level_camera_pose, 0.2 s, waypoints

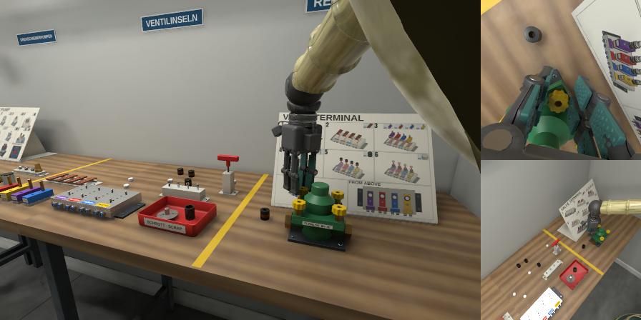R 143 214 558, 0 100 0, 90 0 43, 31. Base. Camera 321, 0 26 96, 100 1 0
R536553390500600500590500543031 B500500500

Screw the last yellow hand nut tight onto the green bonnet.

R538553388499600500590501543030
